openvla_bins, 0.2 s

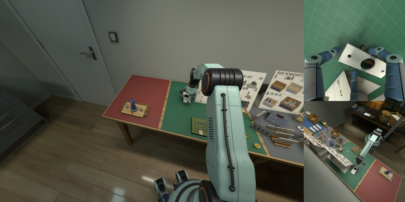R 304 -19 875, 0 65 76, 17 -75 64, 80, tips 0 -48 147, 41 24 146, -41 24 146. Base. Camera 656, 0 -68 -73

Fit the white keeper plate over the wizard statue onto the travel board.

128 131 131 128 128 128 144 128 128 128 128 128 128 128 128 128 128 128 128
